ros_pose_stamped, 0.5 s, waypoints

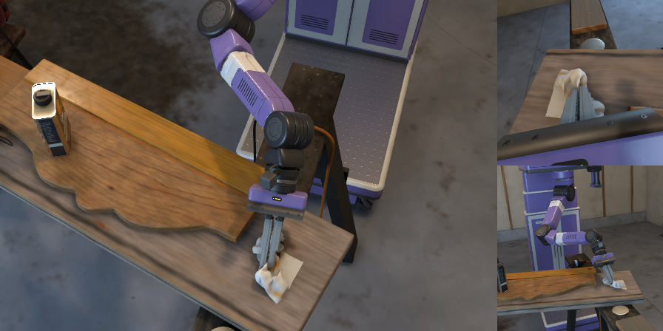R 1026 42 816, 74 7 -67, 10 -99 0, 3. Camera 1563 177 1959, -54 -17 -83, -30 95 0
pose: {position: {x: 1.0261, y: 0.0418, z: 0.8164}, orientation: {x: -0.913, y: -0.047, z: -0.406, w: 0.018}}
gripper: {position: 0.0031}

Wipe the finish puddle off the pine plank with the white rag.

pose: {position: {x: 1.0096, y: 0.0241, z: 0.8133}, orientation: {x: -0.914, y: -0.048, z: -0.402, w: 0.020}}
gripper: {position: 0.0050}
